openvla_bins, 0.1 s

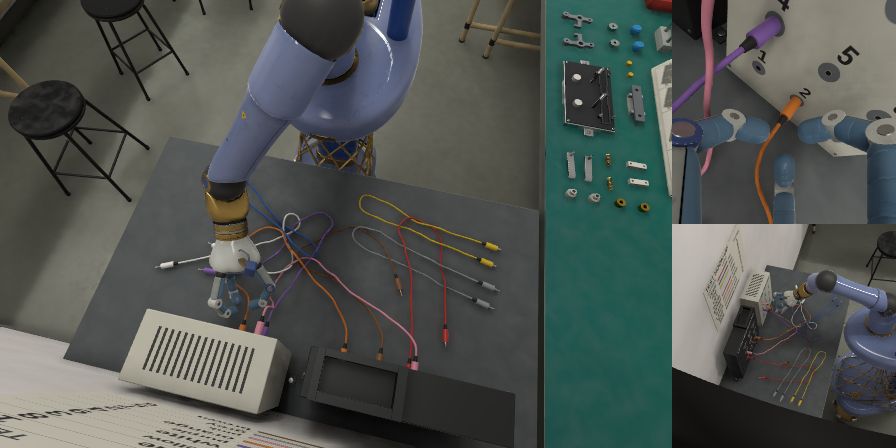R -181 164 728, 5 96 28, -100 5 -1, 27, tips 0 -22 132, 18 11 133, -19 11 132. Base. Camera 809, 2 -39 -92

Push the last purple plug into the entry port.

127 118 121 128 128 128 33 128 129 128 128 128 128 128 128 128 128 128 128
